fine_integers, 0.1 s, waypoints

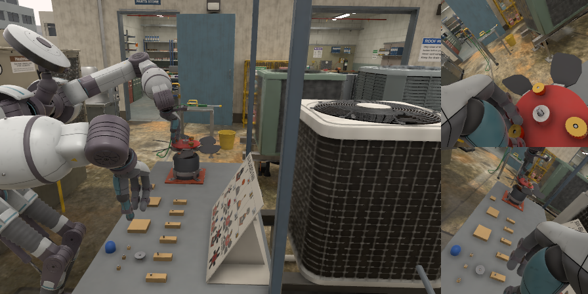R 601 -609 244, 0 0 -100, 30 95 0, 28, tips 21 34 153, 34 82 155, 9 82 154. L 667 141 215, -1 0 -100, -13 -99 0, 19, tips 21 -37 153, 33 -76 154, 9 -77 154. Base. Camera 752 -1294 637, 10 94 -31, 99 -10 2
60073,-60929,24430,-4748,-31044,30,2761,2113,3380,15310,3380,8165,15491,896,8199,15446,66748,14111,21480,31345,-2079,-85,1925,2140,-3660,15293,3341,-7598,15436,925,-7652,15413,0,0,0

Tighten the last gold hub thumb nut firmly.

60120,-60966,24365,-4748,-31044,21,2774,2088,3415,15304,3451,8127,15419,898,8198,15450,66710,14117,21493,31253,-3142,-66,426,2231,-4274,15160,3390,-7423,15436,914,-7367,15298,0,-65,10
